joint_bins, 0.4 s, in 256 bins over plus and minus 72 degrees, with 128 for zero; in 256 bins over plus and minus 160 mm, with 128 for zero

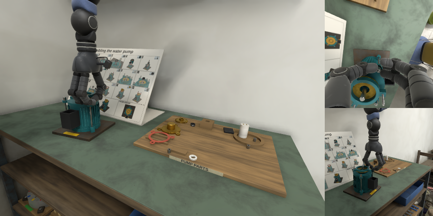R joints 91 32 -115 113 -67 -9 -8, 639 -128 129, -1 0 -100, -100 6 1, 4, tips 0 -14 159, 15 12 160, -15 14 160. Torso joints 886. Base. Camera 141 -498 303, 93 20 -30, 22 -97 4

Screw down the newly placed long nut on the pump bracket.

127 128 129 128 126 127 141 0 128 130 126 128 126 127 128 126 126 128 128 128 128
